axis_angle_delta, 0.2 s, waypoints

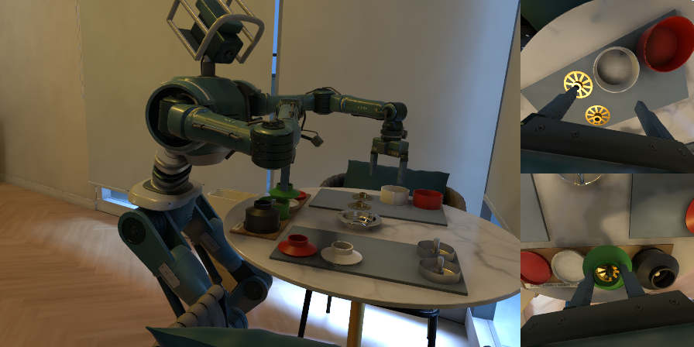R 295 -57 854, -1 0 -100, 17 -99 -1, 46. L 568 213 849, 0 0 -100, 77 -64 0, 104. Base. Camera 556 -1164 1159, -28 93 -24, 95 30 4

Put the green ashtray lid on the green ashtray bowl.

right position: 0.0 0.0 0.0; gripper: 3.6
left position: 2.7 2.3 -0.3; rotation: 0.04 -0.98 -0.18 0.5
base: 0.0 0.0 0.0
